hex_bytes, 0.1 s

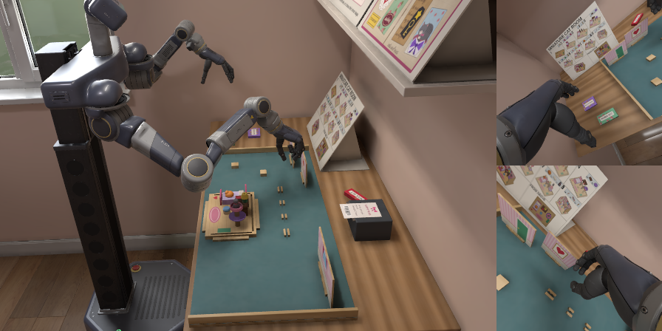R 110 747 1374, 0 100 1, 97 0 25, 20, tips 15 29 124, 24 64 126, 6 63 125, -10 40 66, -21 39 60. L -157 607 1802, 0 100 0, -100 0 -2, 96, tips 15 12 123, 21 -106 124, 4 -106 125, -13 -107 122, -28 -104 102. Base. Camera 1697, -2 49 87, 100 4 0

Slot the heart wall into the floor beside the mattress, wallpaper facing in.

8B08C48077FF7F88D9D358008117F17FD7E97F08007F77F18008007E57F38007F1800800800800800800000800800800800800800800800800800800800800800800800800800
